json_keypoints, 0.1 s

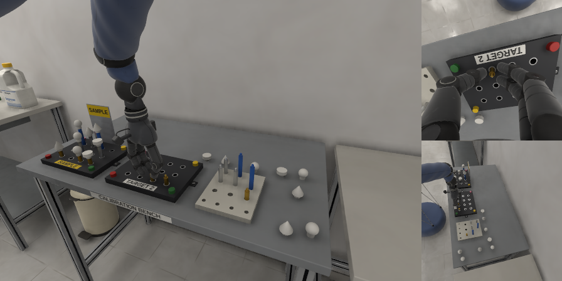R 553 -369 63, 3 -2 -100, 26 97 -1, 20, tips 0 -22 176, 15 20 178, -15 21 178. Base. Camera 101 -799 462, 81 38 -45, 42 -91 -2
{"arm": {"points": [549.2, -366.3, 183.0, 547.9, -388.5, 63.4, 558.4, -349.7, 62.9], "thumb": [0.0, -22.0, 176.3], "index": [15.2, 20.1, 178.0], "middle": [-15.2, 21.3, 178.4]}, "base": [0.0, 0.0, 0.000]}

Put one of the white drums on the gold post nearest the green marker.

{"arm": {"points": [560.2, -384.6, 214.8, 555.5, -415.3, 95.4, 570.8, -360.2, 94.4], "thumb": [0.0, -30.6, 177.0], "index": [15.2, 29.5, 178.7], "middle": [-15.2, 29.1, 178.4]}, "base": [0.0, 0.1, 0.000]}
